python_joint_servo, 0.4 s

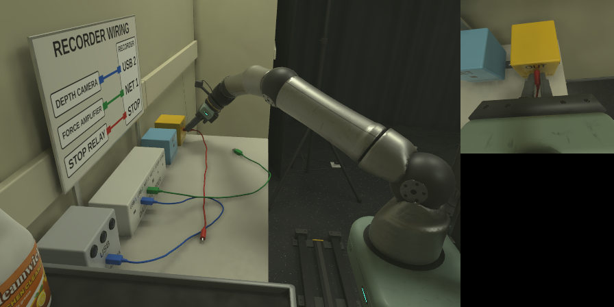R joints 34 67 -41 53 87 61 -88, 635 -537 60, 70 0 -71, 0 -100 0, 11. Torso joints 436. Base. Camera 367 643 537, 9 -90 -44, -99 -10 2
arm.servo_j([0.595, 1.173, -0.717, 0.926, 1.526, 1.073, -1.534])
arm.gripper.move(0.011)
torso.move(0.436)
base.move(0.000, 0.000, 0.000)

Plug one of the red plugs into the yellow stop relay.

arm.servo_j([0.594, 1.170, -0.710, 0.932, 1.536, 1.064, -1.546])
arm.gripper.move(0.000)
